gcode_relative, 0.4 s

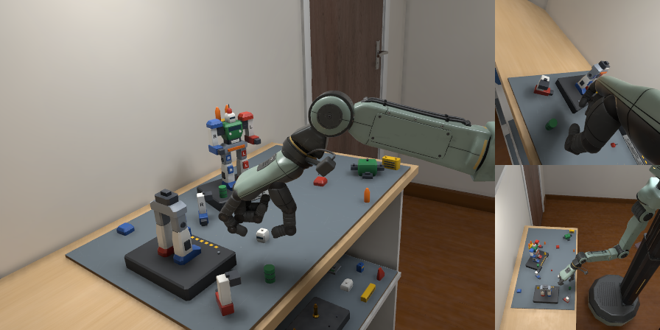R 550 223 82, 4 3 -100, 86 51 5, 26, tips 22 25 129, 22 88 131, 8 52 89, -13 48 79. Base. Camera 137 724 476, 61 -71 -36, -78 -62 -8

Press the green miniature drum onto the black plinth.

G91 G1 X-24.6 Y15.1 Z-32.2 A0.3 B-0.1 C2.5 S29.2
M100 (thumb) 0.4 -0.6 -1.3
